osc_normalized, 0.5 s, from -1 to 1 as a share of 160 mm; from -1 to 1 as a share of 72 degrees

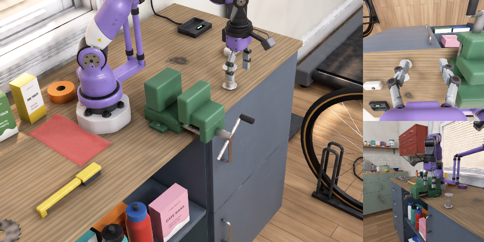R 274 254 997, 0 0 -100, 0 -100 0, 60. Camera 882 -670 1697, -52 59 -61, 77 63 -6

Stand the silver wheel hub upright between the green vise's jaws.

[-0.424, 0.388, 0.001, 0.000, 0.000, 0.000, -0.47]
